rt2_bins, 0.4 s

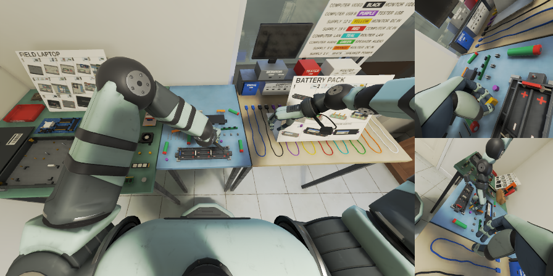R 444 -272 166, 0 1 -100, 35 94 2, 12, tips 13 27 105, 20 51 106, 5 52 105, -8 33 56. L 468 -39 19, 0 0 -100, -93 37 0, 4, tips 13 -31 104, 20 -48 105, 5 -48 105, -9 -34 52. Base. Head 0 58. Camera 123 -2 609, 53 0 -85, 0 -100 0

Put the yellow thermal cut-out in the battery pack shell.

0 128 128 128 128 128 128 218 128 128 128 128 128 128 128 128 128 128 128 128 128 129 139 128 128 129 255 128 129 128 128 128 128 128 128 128 128 128 126 128 128 128 128 128
